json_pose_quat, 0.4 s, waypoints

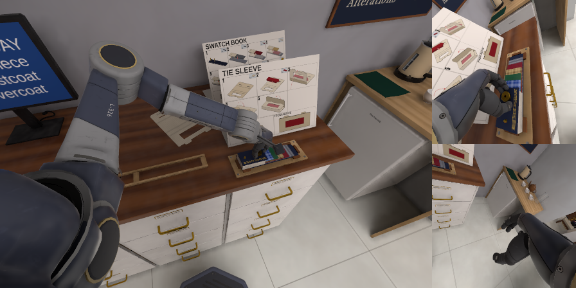R 251 -452 239, 0 0 -100, 99 -17 0, 63, tips 15 8 124, 24 85 125, 6 86 125, -10 40 66, -21 39 60. L 550 29 61, 0 0 -100, -92 38 0, 28, tips 15 -26 124, 24 -68 125, 6 -68 125, -10 -40 66, -21 -39 59. Base. Head 21 50. Camera 106 27 605, 60 23 -77, 36 -93 0
{"right": {"position": [0.251, -0.452, 0.239], "rotation": [0.000, -0.765, -0.644, 0.003], "gripper": 0.063, "thumb": [0.015, 0.008, 0.124], "index": [0.024, 0.085, 0.125], "middle": [0.006, 0.086, 0.125], "ring": [-0.010, 0.040, 0.066], "little": [-0.021, 0.039, 0.060]}, "left": {"position": [0.550, 0.029, 0.061], "rotation": [0.002, 0.555, -0.832, 0.000], "gripper": 0.028, "thumb": [0.015, -0.026, 0.124], "index": [0.024, -0.068, 0.125], "middle": [0.006, -0.068, 0.125], "ring": [-0.010, -0.040, 0.066], "little": [-0.021, -0.039, 0.059]}, "base": [0.000, 0.000, 0.000], "head": [0.366, 0.874]}

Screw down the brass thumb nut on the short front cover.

{"right": {"rotation": [-0.001, -0.762, -0.648, 0.003], "gripper": 0.062, "thumb": [0.015, 0.007, 0.124], "index": [0.024, 0.086, 0.125], "middle": [0.007, 0.086, 0.125], "ring": [-0.010, 0.041, 0.065]}, "left": {"position": [0.551, 0.027, 0.061], "rotation": [0.003, 0.809, -0.588, -0.002], "gripper": 0.027, "thumb": [0.016, -0.026, 0.124]}, "head": [0.367, 0.872]}
